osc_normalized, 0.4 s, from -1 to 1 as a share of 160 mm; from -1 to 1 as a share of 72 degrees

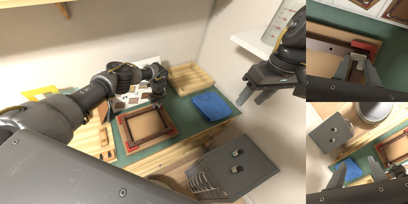R 449 -170 462, 0 0 -100, -42 91 0, 50. L 620 178 62, 1 1 -100, 71 -70 0, 34. Base. Head 20 52. Camera 120 26 767, 58 21 -79, 34 -94 0

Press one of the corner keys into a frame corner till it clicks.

[0.000, 0.000, 0.000, 0.000, 0.000, 0.000, 0.08, -0.025, -0.006, -0.007, 0.000, 0.000, 0.000, 1.00, 0.000, 0.000, 0.000, 0.000, 0.000]
